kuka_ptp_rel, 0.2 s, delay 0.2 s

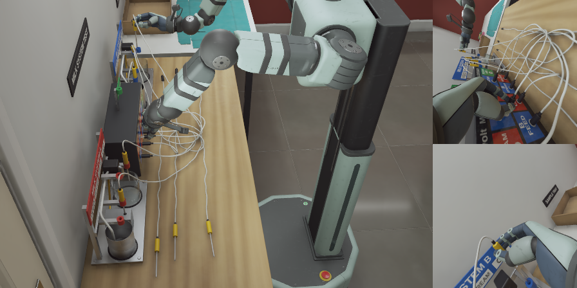R joints 95 52 16 81 -59 43 16, 623 -425 230, 89 46 0, 46 -89 -1, 7, tips 12 29 104, 19 49 105, 5 49 105, -9 36 47. L joints 107 4 10 81 -27 -7 -88, 567 53 99, 33 0 -94, -5 100 -1, 0, tips 14 -33 104, 13 -51 106, 6 -36 55, -8 -32 49. Torso joints 833. Base. Camera 437 1113 1039, -6 -73 -68, -100 7 1

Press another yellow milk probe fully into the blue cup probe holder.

R: PTP_REL {A1 1.88, A2 0.88, A3 -0.80, A4 2.11, A5 -0.33, A6 -0.13, A7 -1.37}
R: GRIP(0.0)
L: PTP_REL {A1 -0.14, A2 -0.02, A3 0.03, A4 -0.30, A5 0.00, A6 -0.12, A7 0.06}
